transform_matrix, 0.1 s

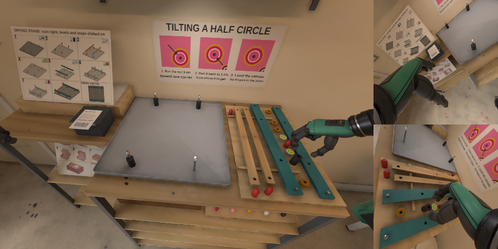R 327 -493 90, 0 0 -100, 82 57 0, 38, tips 15 21 124, 24 74 126, 6 73 125, -10 40 66, -21 39 60. L 398 323 218, 0 -1 -100, -93 37 0, 96, tips 15 12 123, 21 -106 124, 4 -106 125, -13 -107 122, -28 -104 102. Base. Head -15 38. Camera 121 -23 491, 70 -20 -68, -26 -97 2
right matrix: -0.573 0.820 -0.002 0.327 0.820 0.573 0.000 -0.493 0.002 -0.001 -1.000 0.090; gripper: 0.038; thumb: 0.015 0.021 0.124; index: 0.024 0.074 0.126; middle: 0.006 0.073 0.125; ring: -0.010 0.040 0.066; little: -0.021 0.039 0.060
left matrix: -0.367 -0.930 -0.004 0.398 -0.930 0.367 -0.009 0.323 0.010 0.000 -1.000 0.218; gripper: 0.096; thumb: 0.015 0.012 0.123; index: 0.021 -0.106 0.124; middle: 0.004 -0.106 0.125; ring: -0.013 -0.107 0.122; little: -0.028 -0.104 0.102
base: 0.000 0.000 0.000
head: -0.263 0.663

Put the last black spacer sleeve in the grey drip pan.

right matrix: -0.571 0.821 -0.002 0.327 0.821 0.571 -0.004 -0.493 -0.002 -0.004 -1.000 0.077; thumb: 0.015 0.020 0.124
head: -0.265 0.662
